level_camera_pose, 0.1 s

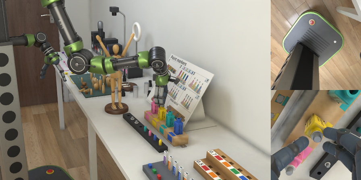R 128 574 1418, 0 100 -6, -44 -6 -90, 19, tips 0 -19 145, 12 19 147, -12 17 146. L -480 595 1846, 0 100 0, 95 0 -30, 126, tips 0 75 145, 12 -74 147, -12 -74 147. Base. Camera 697, 0 34 94, 100 -1 0
R532644605500600494456494410019t500500500i500500500m500500500 L380649711500600500595500470126t500500500i500500500m500500500 B500500500

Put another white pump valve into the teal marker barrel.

R532643605500600494456494410019t500501499i500499499m500501500
